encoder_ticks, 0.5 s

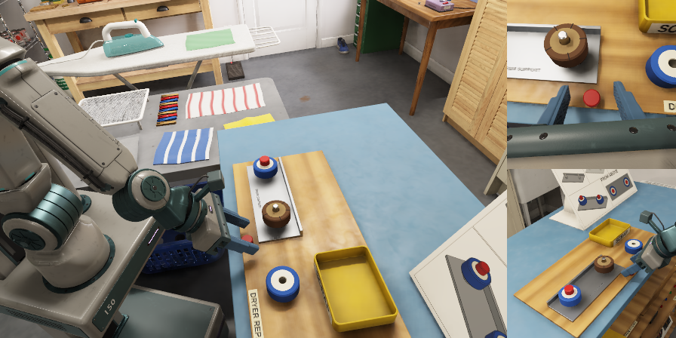R joints -11 1 -13 142 91 22 63, 473 67 916, 58 35 -74, 52 -85 0, 57. Torso joints 410. Camera 642 -294 1419, -27 71 -65, 96 27 -10
1926,2060,1902,3667,3087,2295,2760,57,410

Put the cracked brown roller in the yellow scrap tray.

1898,2040,1937,3571,2898,2311,2983,79,410
